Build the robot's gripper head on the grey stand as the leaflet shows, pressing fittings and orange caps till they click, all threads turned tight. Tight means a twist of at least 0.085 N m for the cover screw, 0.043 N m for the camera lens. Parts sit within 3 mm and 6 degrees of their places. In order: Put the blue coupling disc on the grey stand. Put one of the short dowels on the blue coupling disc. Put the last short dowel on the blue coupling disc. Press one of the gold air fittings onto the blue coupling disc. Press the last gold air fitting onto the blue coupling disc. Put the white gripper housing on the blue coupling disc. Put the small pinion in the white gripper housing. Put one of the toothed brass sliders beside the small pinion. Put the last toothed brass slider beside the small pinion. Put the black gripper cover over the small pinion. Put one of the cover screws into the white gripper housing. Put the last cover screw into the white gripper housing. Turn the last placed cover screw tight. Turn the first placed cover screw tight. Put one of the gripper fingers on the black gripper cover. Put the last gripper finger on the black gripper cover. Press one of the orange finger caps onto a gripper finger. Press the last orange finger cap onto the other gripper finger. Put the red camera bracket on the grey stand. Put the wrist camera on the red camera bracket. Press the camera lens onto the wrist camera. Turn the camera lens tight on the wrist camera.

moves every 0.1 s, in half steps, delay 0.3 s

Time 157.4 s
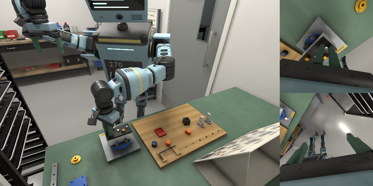C532 R395549425500600500402500519110e348530475 L468623367501600501416501554014e530563411

L500500500500392500500e501490498
L500500500500390500500
L500498500500390500500
L500498500500392500500
L500500500498390499500
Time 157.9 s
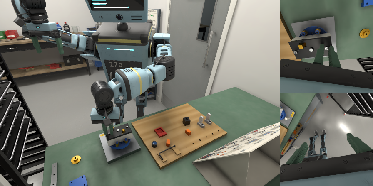C532 R394549425500600500402500519110e348530475 L468623367501600501402501481014e530562410

L500500500498390499500
L499500502500390500500
L500500500500390500500
L500500500500390500500
L500498500500392500500
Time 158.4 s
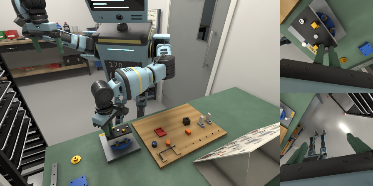C532 R394549425500600500402500519110e348530475 L468623367501600501467501405014e530561410

L500500500500392500500
L500500500498390499500e497490503
L500500500498390499500
L498498499500390500500
L502504501503390500500
